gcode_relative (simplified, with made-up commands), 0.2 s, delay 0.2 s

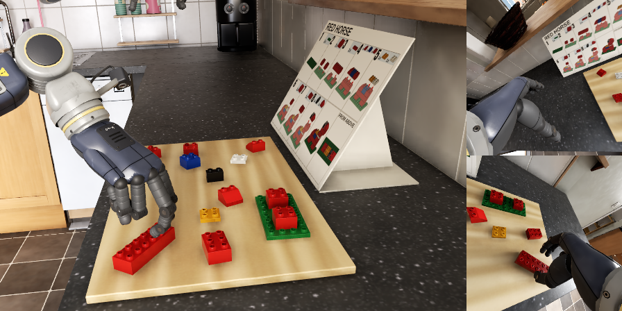R 360 -387 966, 0 0 -100, 63 -77 0, 41, tips 15 18 124, 24 75 125, 7 75 125, -10 40 66, -21 39 60. L 535 147 1218, 0 0 -100, -100 0 0, 96, tips 15 12 123, 21 -106 124, 4 -106 125, -13 -107 122, -28 -104 102. Base. Camera 286 -906 1253, 35 86 -36, 92 -39 -3

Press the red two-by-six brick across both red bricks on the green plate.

T1 G91 G1 X0.0 Y0.2 Z-9.8
